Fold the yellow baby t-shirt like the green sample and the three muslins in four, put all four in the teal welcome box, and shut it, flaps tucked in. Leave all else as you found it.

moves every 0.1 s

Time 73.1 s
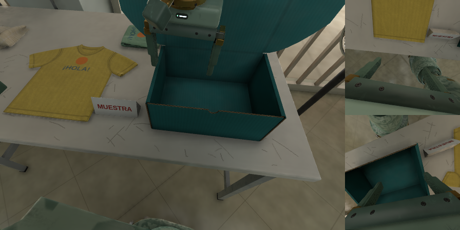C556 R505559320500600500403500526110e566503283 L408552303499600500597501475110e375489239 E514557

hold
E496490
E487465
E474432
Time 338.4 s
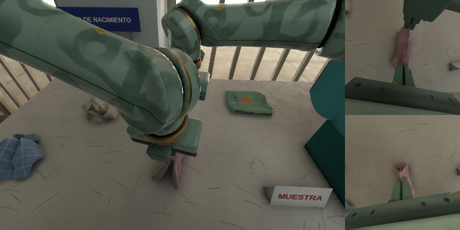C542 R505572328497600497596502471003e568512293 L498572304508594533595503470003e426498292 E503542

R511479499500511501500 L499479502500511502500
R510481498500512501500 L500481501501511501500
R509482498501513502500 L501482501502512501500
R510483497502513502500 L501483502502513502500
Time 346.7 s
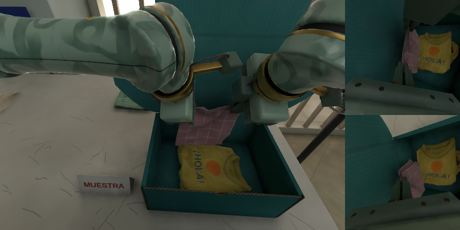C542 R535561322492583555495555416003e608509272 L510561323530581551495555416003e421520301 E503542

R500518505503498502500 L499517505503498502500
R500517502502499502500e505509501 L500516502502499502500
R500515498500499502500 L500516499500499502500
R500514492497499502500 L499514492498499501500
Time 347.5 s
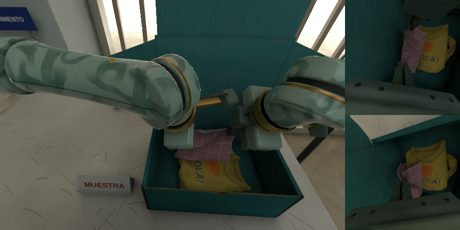C542 R535574316487586549495548413003e611517273 L509574317525585546495549413003e424525303 E503542

R499512485491500501500 L499512485491499501500
R499512485491500501500 L499512484491500501500
R500512484491499501500 L499511484491500501500
R500511484491499501500 L499511484491500501500
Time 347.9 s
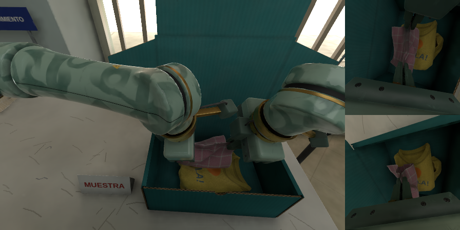C542 R535580309485592536495536407003e612520273 L509580311523591534495536407003e425526303 E503542

R499511485491500501500e501504501 L499511484491500501500
R499512485491500501500e500503501 L499512485491500501500
R499513485491500501500 L499512486491500501500
R499512485492500500500 L499512485492500501500
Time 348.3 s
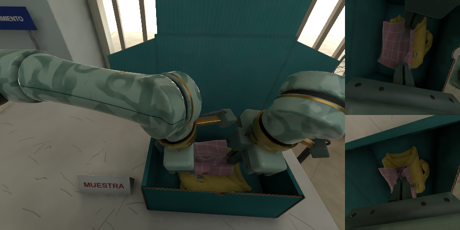C542 R534585302484596524494523403003e612521274 L508584304522595522494523403003e425529304 E503542

R500511484492500500500 L499511484491500501500
R499510483491500501500 L499510484491500500500
R499508484491500501500 L499508484491500500500
R499505487492500500500 L499505486492500501500
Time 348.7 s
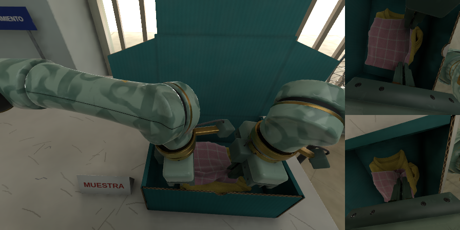C542 R534589296483598512494511401003e613524274 L508589297521597509494510401003e425532304 E503542

R500503490494500500500 L499503490495500501500
R500501494 L500501494497500500500
Le499505500
hold
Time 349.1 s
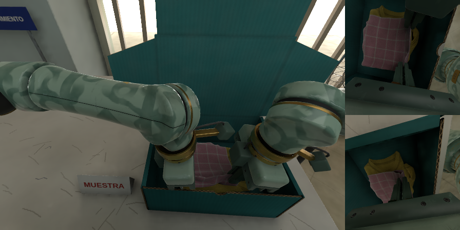C542 R534590294483598508494507400003e613525275 L508590295521598505494506400003e425534304 E503542

hold
hold
R500499500500500500510 L500500500501500500510
R500499499500500500507 L499500499501500500506
hold
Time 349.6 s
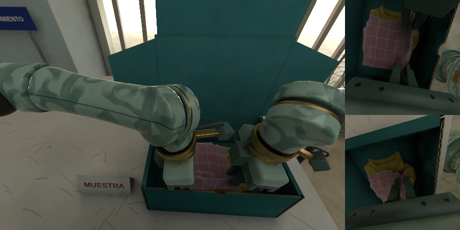C542 R534590294483598508494507400010e613525275 L508590295521598506494507400008e425534304 E503542

L500499499
R500500499500500500515 L500499499500500500516
R500500498 L500499498
R499499496 L500499496499500500506
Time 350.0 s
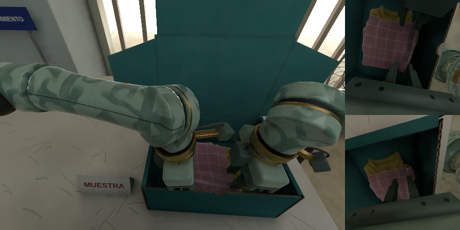C542 R534590294483598508494507400025e613525275 L508590295521598506495507400024e425534304 E503542

R499499493498500500500 L500499493498500500500
R500499491496500500500 L499499491496500500500
R500498491495500500500 L499498491496500500500
R500496493496500500500 L500496493496500500500
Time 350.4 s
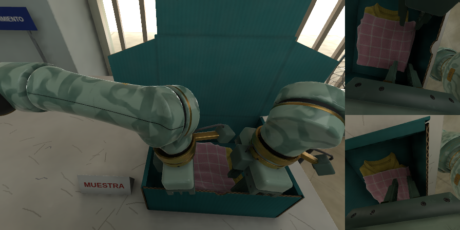C542 R534589290483598503494502400025e613525275 L508589292521598501495503400026e425534304 E503542

R500490496 L500490496
R501482498499500500500 L499483498
R502475499 L497476499500500501500
R502471499500499500503 L497472499
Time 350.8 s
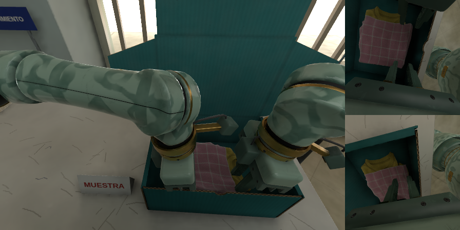C542 R534582289483598501494500400025e613522273 L507582291521598499494501400026e425528303 E503542

R503472500500497499500 L497472500
R504475500500494499500e500484494 L495475501500500501503
R507477501500490498500 L490477502500500502500
R510479502500487497500 L485478503500500502500
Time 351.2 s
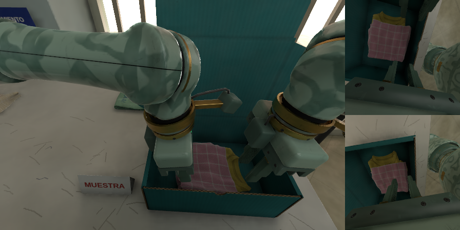C542 R536571290484599500504500400028e614516270 L505572292519598500494501400029e422520302 E503542

R513480503500486497500 L480480505500500502500
R516480505501486497503 L475481507500500503500
R519481505501485497500 L471481507500500503500
R520483505500486496500 L470482507500500503500e474493489
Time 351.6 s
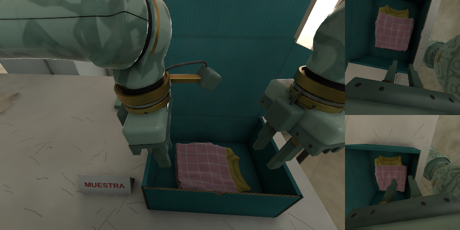C542 R543563292488599498526501403031e616512266 L494563294516599499494500400029e413515297 E503542

R517487504500489497500 L474487507e478498491
R512491503500492498500 L481491506500500502500
R506495501 L490495502
L497498500
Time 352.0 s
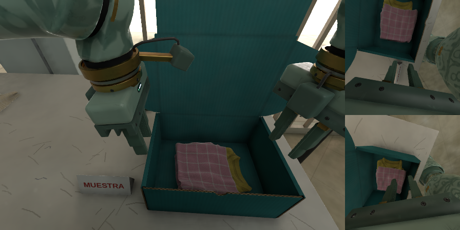C542 R548558293492600496537500407031e617510263 L486558296514599500494500400029e406513294 E503542

R500500500
hold
hold
hold
B500501500
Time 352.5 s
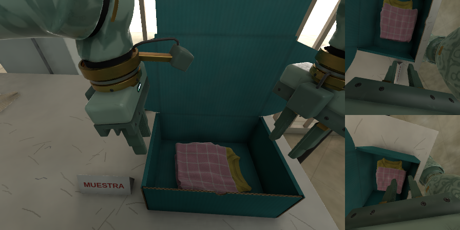C542 R548558293492600496537500407031e617510263 L486558296514599500494500400029e407513294 E503542

B500506500
B500514500
B500522500
B500529500
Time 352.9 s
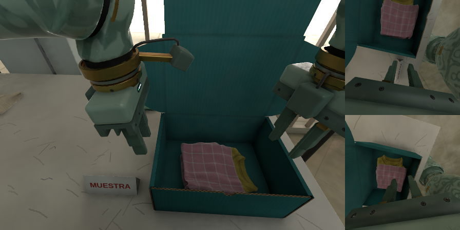C542 R548558293492600496537500407031e617510263 L485558296514599500494500400029e406513294 E503542

B500535500
B500541500
B500547500
B500552500
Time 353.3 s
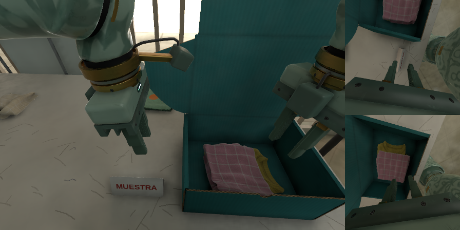C542 R548558293492600496537500407031e617510263 L485558296514599500494500400029e406513294 E503542

B500557500
B500561500
B500563501
B500566501
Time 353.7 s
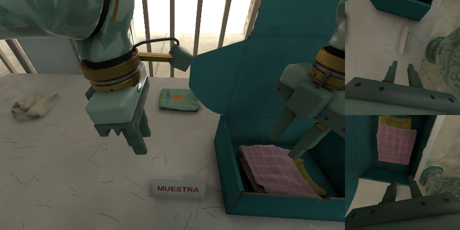C542 R548558293492600496537500407031e617510263 L486558296514599499494500400029e407513294 E503542

B500567500
B500568500
B500568500
B500566500
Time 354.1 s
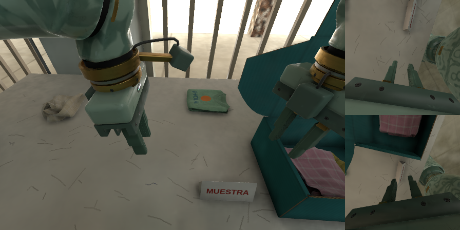C542 R548558293492600496537500407031e617510263 L486558296514599499494500400029e407513294 E503542

B500564500
B500561500
B500558500
B500554500
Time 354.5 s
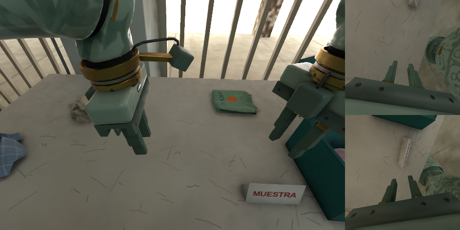C542 R548558293492600496537500407031e617510263 L486558296514599499494500400029e407513294 E503542

B500548500
B500543500
B500537500
B500530500
